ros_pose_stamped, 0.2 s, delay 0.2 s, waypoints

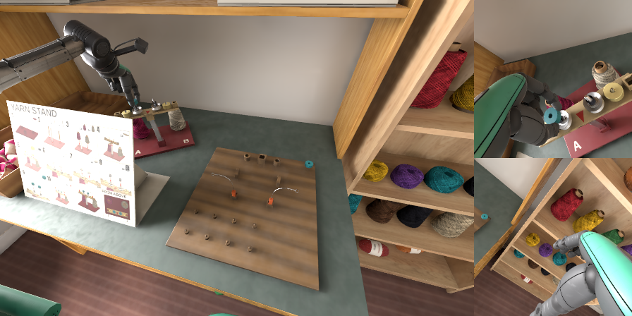R 352 -371 435, 0 1 -100, 100 0 0, 96, tips 15 -12 123, 21 106 124, 4 106 125, -13 107 122, -28 104 102. L 618 477 219, 1 -1 -100, -85 -53 0, 4, tips 6 -35 124, 24 -62 125, 7 -45 70, -10 -42 63, -22 -41 56. Base. Head 12 39. Camera 126 18 508, 70 17 -70, 21 -98 -2
right_pose: {position: {x: 0.3523, y: -0.3710, z: 0.4354}, orientation: {x: -0.708, y: -0.706, z: -0.001, w: 0.002}}
right_gripper: {position: 0.0960}
right_thumb: {thumb_x: 0.0149, thumb_y: -0.0121, thumb_z: 0.1230}
right_index: {index_x: 0.0211, index_y: 0.1057, index_z: 0.1242}
right_middle: {middle_x: 0.0040, middle_y: 0.1064, middle_z: 0.1253}
right_ring: {ring_x: -0.0125, ring_y: 0.1067, ring_z: 0.1216}
right_little: {little_x: -0.0281, little_y: 0.1044, little_z: 0.1022}
left_pose: {position: {x: 0.6183, y: 0.4767, z: 0.2190}, orientation: {x: 0.873, y: -0.487, z: 0.007, w: 0.002}}
left_gripper: {position: 0.0038}
left_thumb: {thumb_x: 0.0064, thumb_y: -0.0349, thumb_z: 0.1241}
left_index: {index_x: 0.0236, index_y: -0.0624, index_z: 0.1248}
left_middle: {middle_x: 0.0066, middle_y: -0.0450, middle_z: 0.0699}
left_ring: {ring_x: -0.0097, ring_y: -0.0418, ring_z: 0.0625}
left_little: {little_x: -0.0216, little_y: -0.0411, little_z: 0.0555}
base: {forward: 0.0000, left: 0.0000, turn_left: 0.000}
head: {pan: 0.214, tilt: 0.675}

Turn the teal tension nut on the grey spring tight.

right_pose: {position: {x: 0.3520, y: -0.3699, z: 0.4346}, orientation: {x: -0.707, y: -0.707, z: 0.000, w: 0.000}}
right_thumb: {thumb_x: 0.0149, thumb_y: -0.0120, thumb_z: 0.1231}
right_index: {index_x: 0.0211, index_y: 0.1056, index_z: 0.1242}
right_ring: {ring_x: -0.0126, ring_y: 0.1067, ring_z: 0.1216}
left_pose: {position: {x: 0.6185, y: 0.4774, z: 0.2188}, orientation: {x: 0.873, y: -0.487, z: 0.007, w: 0.002}}
left_gripper: {position: 0.0021}
left_thumb: {thumb_x: -0.0016, thumb_y: -0.0349, thumb_z: 0.1247}
left_index: {index_x: 0.0308, index_y: -0.0619, index_z: 0.1253}
left_middle: {middle_x: 0.0065, middle_y: -0.0450, middle_z: 0.0700}
left_ring: {ring_x: -0.0098, ring_y: -0.0418, ring_z: 0.0627}
left_little: {little_x: -0.0211, little_y: -0.0412, little_z: 0.0547}
base: {forward: 0.0000, left: -0.0001, turn_left: 0.000}
head: {pan: 0.217, tilt: 0.675}
